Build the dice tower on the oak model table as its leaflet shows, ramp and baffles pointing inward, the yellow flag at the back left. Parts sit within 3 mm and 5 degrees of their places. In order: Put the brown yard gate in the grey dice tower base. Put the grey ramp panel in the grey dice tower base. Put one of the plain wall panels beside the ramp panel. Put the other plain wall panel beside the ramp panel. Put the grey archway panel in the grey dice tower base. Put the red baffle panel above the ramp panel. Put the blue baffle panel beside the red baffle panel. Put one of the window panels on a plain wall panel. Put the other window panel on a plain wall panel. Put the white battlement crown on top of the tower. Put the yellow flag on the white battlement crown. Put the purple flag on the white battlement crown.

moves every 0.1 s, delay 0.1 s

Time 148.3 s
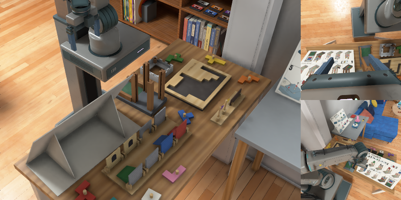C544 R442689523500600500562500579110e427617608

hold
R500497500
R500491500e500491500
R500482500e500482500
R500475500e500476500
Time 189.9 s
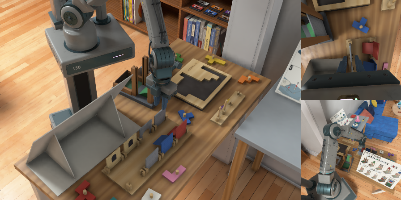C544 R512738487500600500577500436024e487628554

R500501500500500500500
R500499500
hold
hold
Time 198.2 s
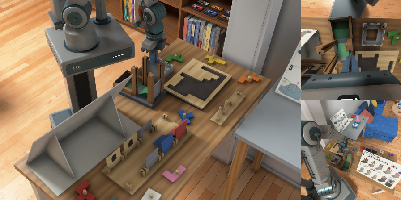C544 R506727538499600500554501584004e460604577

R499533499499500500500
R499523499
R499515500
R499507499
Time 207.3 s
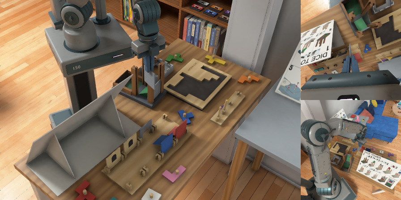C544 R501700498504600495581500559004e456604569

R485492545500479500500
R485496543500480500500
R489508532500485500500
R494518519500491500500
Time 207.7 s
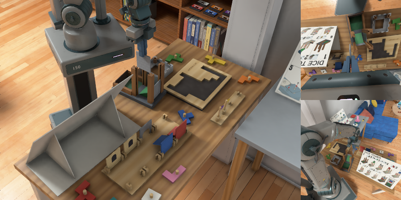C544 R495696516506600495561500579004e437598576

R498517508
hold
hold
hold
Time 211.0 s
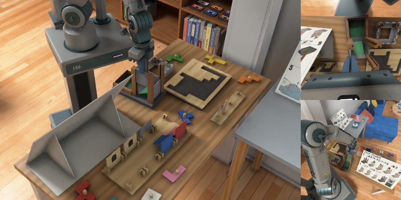C544 R494725521501600501554498584004e456603572

R499540499
R499533499
R500523499
R500515500499500500500
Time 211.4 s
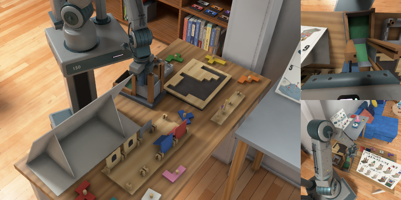C544 R494740521501600501554498584004e467610565

R500507500
hold
hold
R499501500500500500520
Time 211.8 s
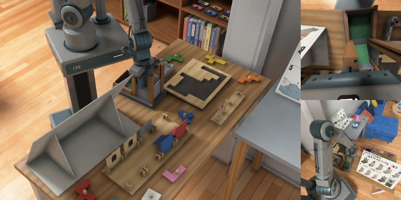C544 R494743521501600501554499584004e470611563

hold
hold
hold
hold
hold
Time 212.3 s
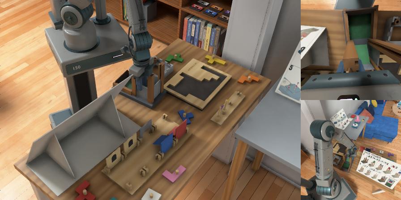C544 R494743521501600501554499584024e470611563

R500490500
R500479500
R500467500
R500462500
R501457500
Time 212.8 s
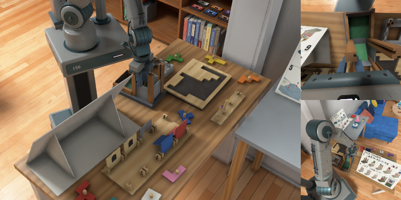C544 R494736521501600501554499584024e465608567

R501454499501499500500
R503452493501496500500
R506454484500491500500
R510469475500485501500e501501498
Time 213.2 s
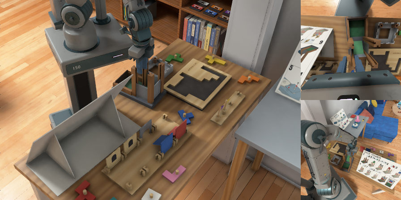C544 R494718520501600501552498585024e453602572

R513485469500481501500
R515499466500480501500
R514503465500480500500
R512505466500480500500
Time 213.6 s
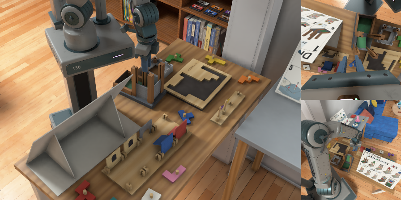C544 R499710508500600501531499595024e456604569

R512505467499480500500
R510505469499480500500
R508505471499479500500
R505505473500480500500
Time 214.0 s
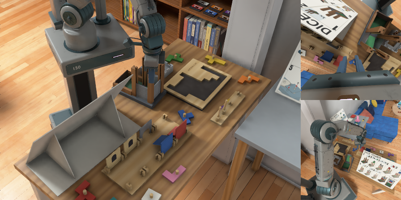C544 R504711495500600501503499600024e464609560

R503505474500480500500
R500504476499480500500
R498504478499480499500e504508485
R497505480499480499500
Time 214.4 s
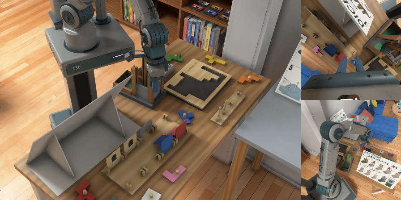C544 R505713485499600501475499597024e467614552

R495505481500480500500
R492506483500480500500
R491509484500480500500
R491517485499480500500
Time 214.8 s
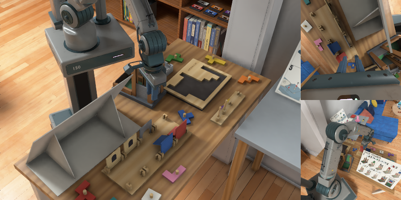C544 R504715477500600501449499586024e467616546

R491525484499480500500
R492539487500483500500
R494548489500487500500
R497547494500492500500
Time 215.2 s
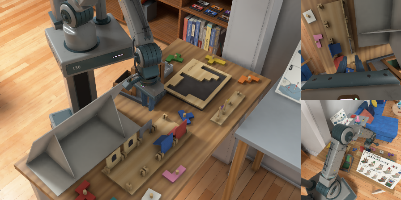C544 R500725471500600500428500570024e467620538

R499535497e510515488
R499519500
R500507501499500500500
hold
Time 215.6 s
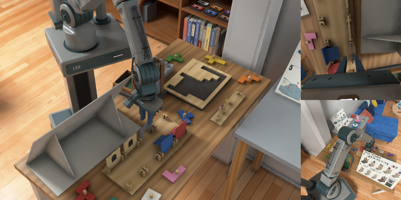C544 R499740470500600501423499564024e471627532

hold
hold
hold
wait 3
R498506500
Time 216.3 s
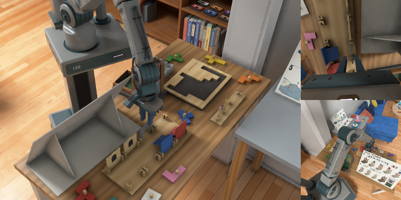C544 R499740470500600500423500564024e471627533

R496512500500499500500
R496515500
R498513500
R500508501
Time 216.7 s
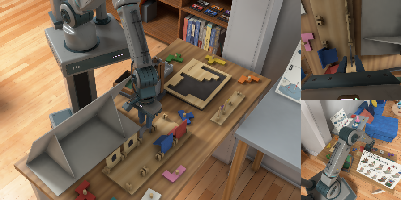C544 R498744470500600500423500564024e471628531

hold
hold
hold
R500500500500500500476
hold
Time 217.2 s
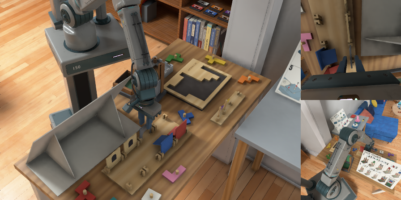C544 R498746470500600500423500564024e471629530

hold
hold
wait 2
R500486500
R500471500
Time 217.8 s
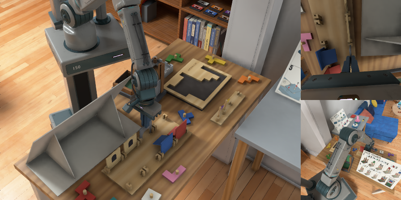C544 R498746470500600500423500564004e471629530

R500455501
R500450503
R502446506501500500500
R503445510501499499500e487479523
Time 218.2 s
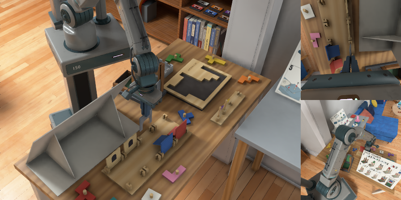C544 R498728471500600500423500564004e467622536

R506447518
R509453527501498499500
R510464539502497500500
R509475548502497499500
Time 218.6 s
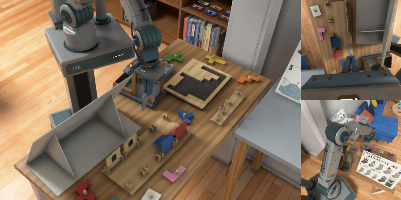C544 R501708479501600501421501562004e461613546

R504482554502497499500
R498485556502497499500
R491487555502497499500
R486488554502497499500
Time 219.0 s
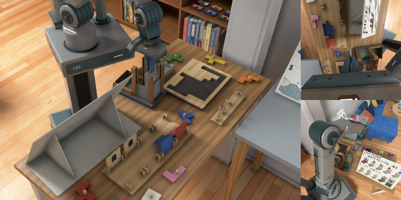C544 R502701500502600503419500559004e453605559

R482489554502497499500
R480490554
R480494553502498500500
R482499549502498500500
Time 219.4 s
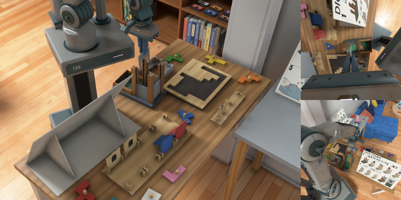C544 R495696522504600504417501556004e438599572

R486510534
R493518519501499500500
R498515506
R500507501
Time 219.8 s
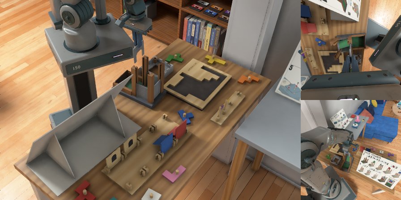C544 R490701534504600506416500554004e429597578

hold
hold
hold
hold
hold
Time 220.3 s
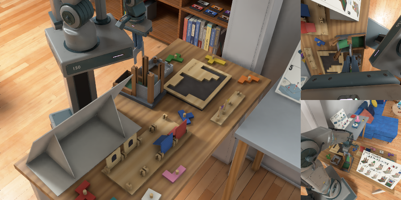C544 R490701534504600506416500554004e430597578

hold
R501501500499500500500
R501502500
hold
R500503500
R500504500
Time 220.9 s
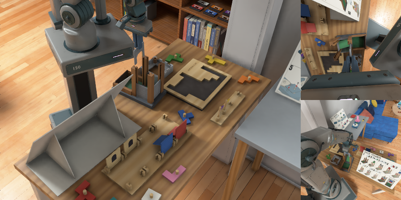C544 R490702534504600505416500554004e430597578

R500505500
R499504500
R499504499
R499504499
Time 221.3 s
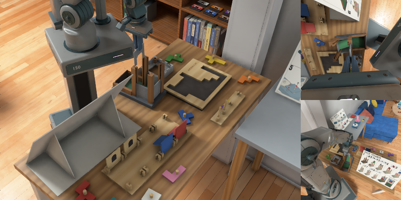C544 R490704534504600505416500554004e431597578

R500504499
R501504501498500501500
R501504502497500502500
R501503502497500502500
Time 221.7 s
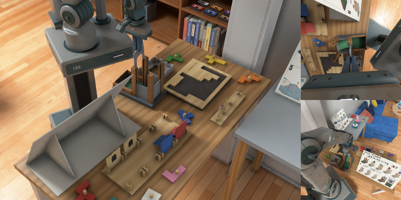C544 R490705534503600504416500554004e432597577

hold
hold
hold
R500504501498500501500
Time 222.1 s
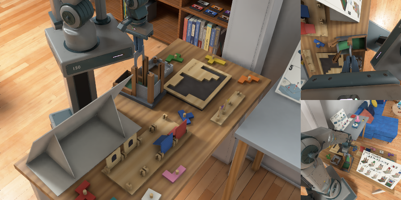C544 R491706534502600502416500554004e432597577

R501510502497500501500
R501521502
R501530500499500501500
R500539499
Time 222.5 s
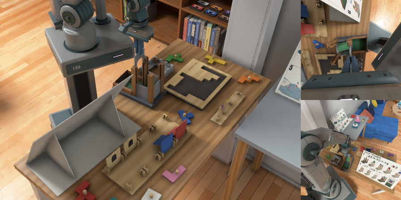C544 R491712535501600499416501554004e434598576

R500544499
R500547500e537510483
R500547500e538513483
R499541500e534513484
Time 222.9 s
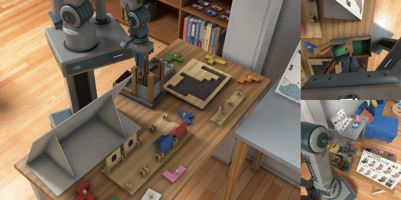C544 R491730535500600499416500554004e447601570

R499532500
R499522500
R500515500
R500507500
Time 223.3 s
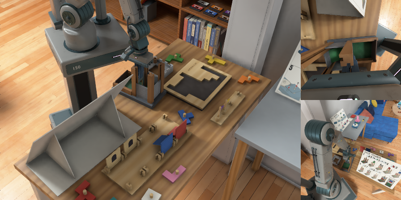C544 R491742535500600499416500554004e458606564

R500502500
hold
hold
R500500500500500500520
hold
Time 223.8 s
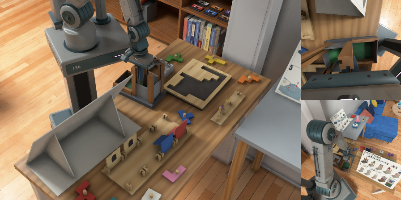C544 R491743535500600499416501554004e460606563

hold
hold
hold
hold
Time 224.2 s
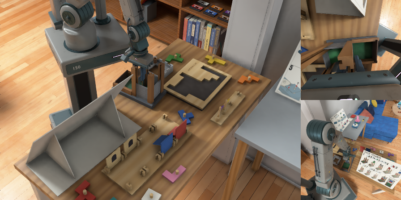C544 R491743535500600499416501554024e460606563

R500490500
R500480500
R500468500
R500462500
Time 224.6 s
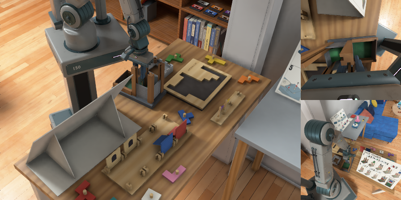C544 R491739535500600499416501554024e457605565

R500457500
R501454499
R506452491
R514455481
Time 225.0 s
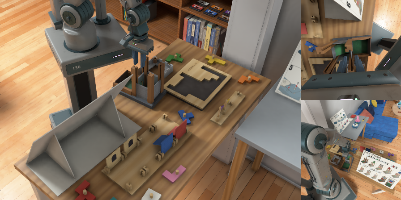C544 R491723535500600499416501554024e443599572

R525474468500501500500
R533495458500502500500
R537511452501502501500
R538514451501502500500
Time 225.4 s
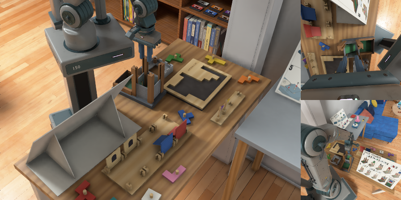C544 R500711524500600499417501555024e445600570

R536516451500502500500e545524469
R536517451499502499500e543527470
R535519451499502500500
R533519450500503500500
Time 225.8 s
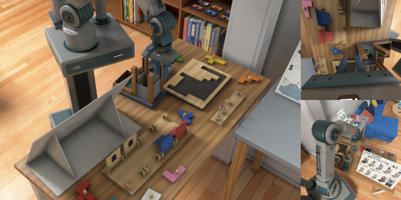C544 R514717504500600500418500557024e463610557

R529522449500503499500
R526525449500503499500
R523530451499504499500
R520534455499504499500
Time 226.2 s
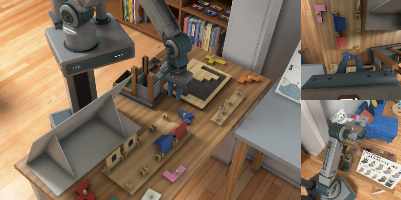C544 R526725484499600500420499561024e476624543

R513535468
R506532483500501500500
R502520495
hold
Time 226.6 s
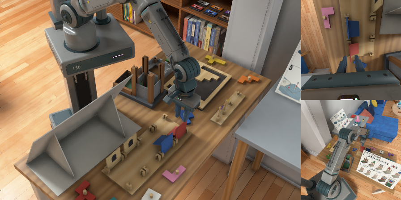C544 R532738471500600500423499564024e483639531

hold
hold
R500500500
hold
hold
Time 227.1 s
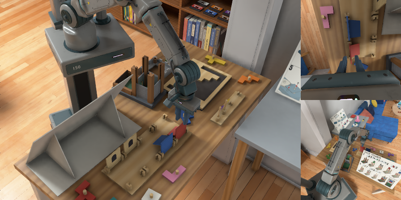C544 R532740471500600500423500564024e483640531

R500507499
R500514498500500499500e505507499
R499517499e505508498
R500513500
R499507500
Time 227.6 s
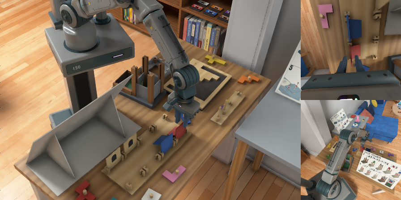C544 R532745470500600500423500564024e485642530

hold
R500500500
hold
hold
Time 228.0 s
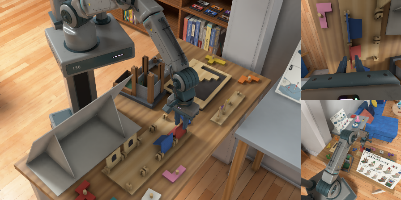C544 R532746470501600500423500564024e485643530

R500500500500500500476
hold
hold
hold
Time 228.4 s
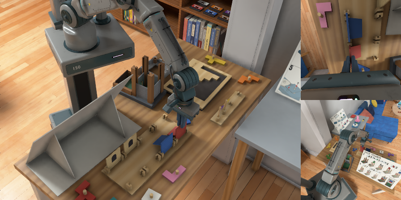C544 R532746470501600500423500564004e485643530

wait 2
R499486500
R499470500500501500500
R499454501500502500500
R499447503500505500500
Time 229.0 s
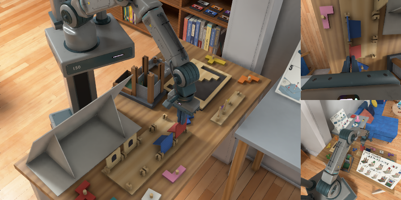C544 R532739470501600500423501564004e484640531

R498443507500512500500
R496443511501520500500
R495452515501526500500
R495463516501530499500e495480523
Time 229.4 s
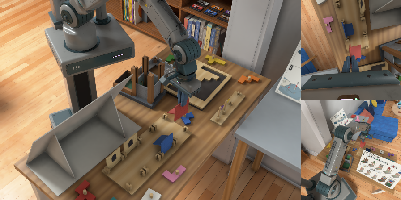C544 R531717474501600500437500578004e479630537

R494475518501533499500
R494482518501533499500
R493489518501533500500
R493492518500533500500
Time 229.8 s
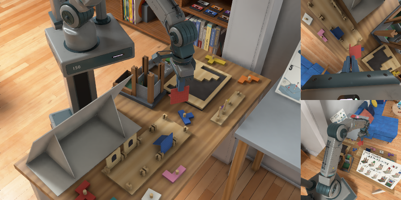C544 R528707481502600500477500597004e477622546

R492493519500533499500
R491493520500533499500
R489494521501533499500
R488494522500533499500
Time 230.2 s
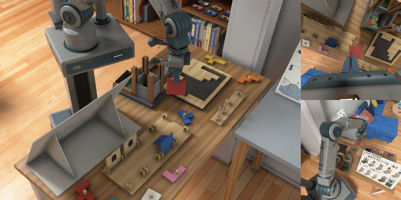C544 R525705488503600499523500597004e474617554

R487494523500533499500e491487525
R485493523500533499500
R484494525500533500500
R483494526500533500500
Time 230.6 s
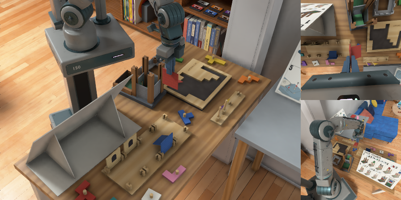C544 R520702497503600497564500577004e470612564

R481494527500533499500
R480494528500533499500
R478493529500533500500
R477493531500533500500
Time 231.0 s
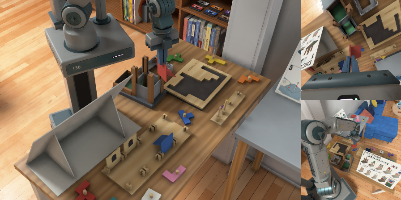C544 R512700508503600495591499541004e462606573

R476494531500533500500
R475494532500533500500
R475494532500533500500
R475495532500533500500
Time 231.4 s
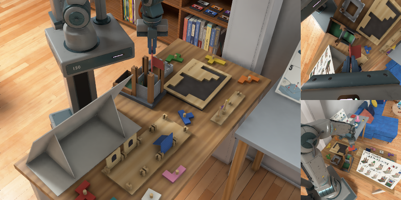C544 R503697521500600494600500496004e448600579

R475497532500534500500
R476501530500532501500
R482511523500524501500
R489520514500515500500
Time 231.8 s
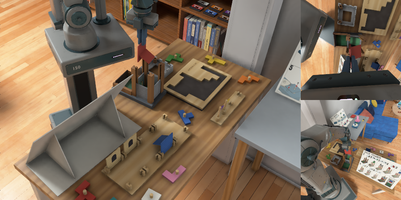C544 R493697533497600493589499454004e430597578

R496517507500507500500
hold
R500500500
hold
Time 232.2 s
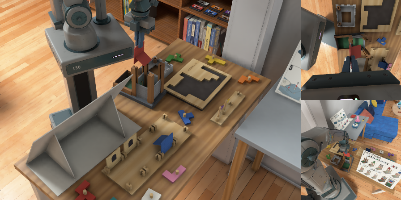C544 R491702536496600494584500446004e429597578

hold
hold
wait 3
R501501500
R502502500
